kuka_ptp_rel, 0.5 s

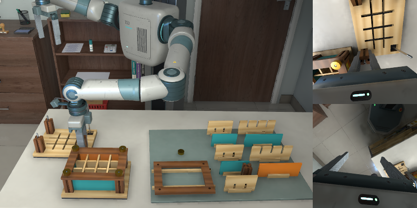R joints 118 54 -88 122 -62 102 -109, 453 -271 310, 0 0 -100, 0 100 0, 128. L joints 83 35 -86 86 -96 89 0, 679 216 39, 0 0 -100, -78 -62 0, 27. Torso joints 599. Base. Camera 1204 1005 801, -66 -53 -52, -63 77 1

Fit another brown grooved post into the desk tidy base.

L: PTP_REL {A1 0.17, A2 -0.05, A3 -1.63, A4 -0.22, A5 0.26, A6 -1.51, A7 0.00}
L: GRIP(0.2)
